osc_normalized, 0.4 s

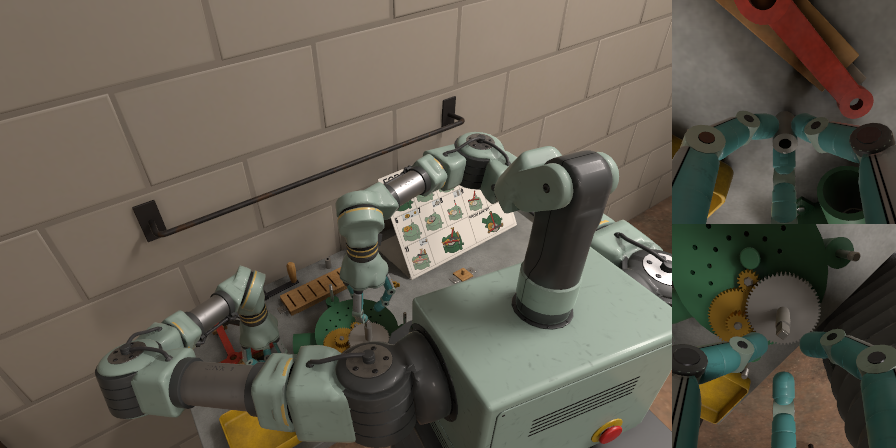R 336 124 198, 0 0 -100, -93 -36 0, 29, tips 0 -23 146, 20 11 146, -20 11 146. L 426 350 29, 0 0 -100, 99 -14 0, 13, tips 0 15 146, 12 -6 146, -13 -7 146. Base. Camera -255 320 876, 78 -20 -59, -32 -94 -10

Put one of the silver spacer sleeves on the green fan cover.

[0.000, 0.000, 0.000, 0.000, 0.000, 0.000, 0.59, 0.000, 0.000, 0.000, 0.000, 0.000, 0.000, 0.000, 0.000, 0.000, -0.003, -0.004, 0.096, 0.000, 0.000, 0.000, 1.00, 0.000, 0.000, 0.000, 0.000, 0.000, 0.000, 0.008, 0.002, -0.005, 0.000, 0.000, 0.000]
